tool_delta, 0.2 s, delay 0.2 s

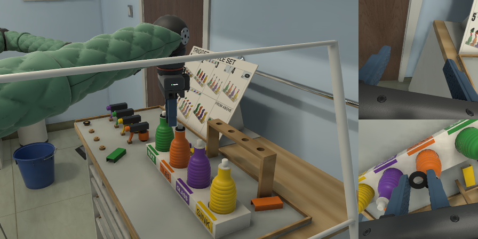R -21 309 759, 0 100 1, -20 0 98, 25. L -280 347 1449, 89 41 22, 24 0 -97, 78. Base. Camera 498, 0 38 93, 100 0 0

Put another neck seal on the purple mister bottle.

R452424488500500506475 L500500500500500500500 B500500500
